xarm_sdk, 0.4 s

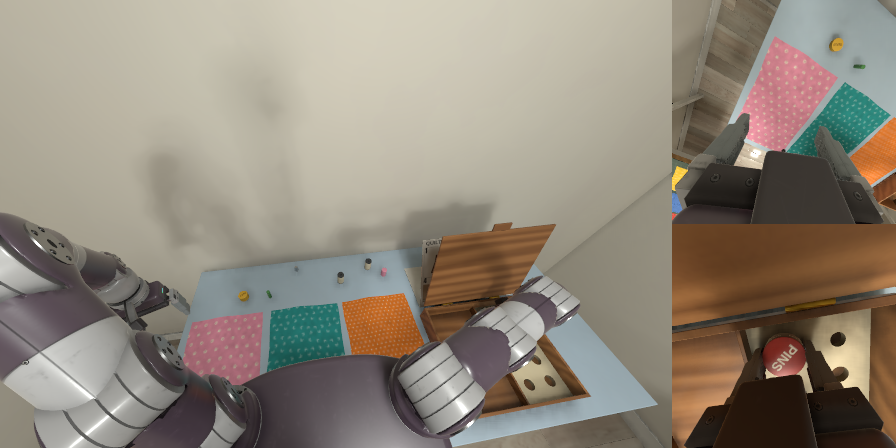R 276 -664 37, 18 0 -98, 2 -100 0, 54. L 307 404 334, 1 0 -100, 34 -94 0, 94. Base. Camera 21 -12 928, 68 -9 -72, -14 -99 0
right.set_servo_cartesian([276.3, -664.3, 37.3, 179.8, -10.2, 0.9])
right.set_gripper_position(492)
left.set_servo_cartesian([307.2, 404.3, 333.8, -179.9, -0.4, 19.8])
left.set_gripper_position(850)
base.move(0.0, 0.0, 0.0)

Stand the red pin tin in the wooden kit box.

right.set_servo_cartesian([276.6, -664.6, 42.1, 179.9, -10.1, 0.9])
right.set_gripper_position(582)
left.set_servo_cartesian([307.3, 404.0, 333.8, -179.9, -0.4, 19.8])
base.move(0.0, 0.1, 0.0)
